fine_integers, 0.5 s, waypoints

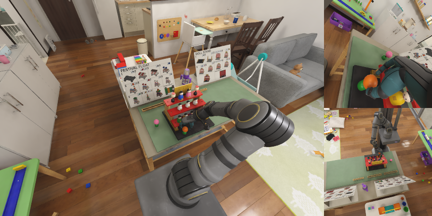R 323 -182 85, -1 -1 -100, 62 79 -1, 25, tips 13 13 105, 13 64 105, 5 38 54. Base. Camera 10 124 728, 60 -28 -74, -42 -91 0
32331,-18192,8516,-10226,-29664,194,2476,1260,1346,10481,1270,6413,10541,547,3753,5372,0,0,0

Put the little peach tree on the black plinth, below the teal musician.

37197,-13317,11846,-11888,-28974,62,3072,1257,952,10480,1269,6901,10540,547,3655,6175,0,24,0
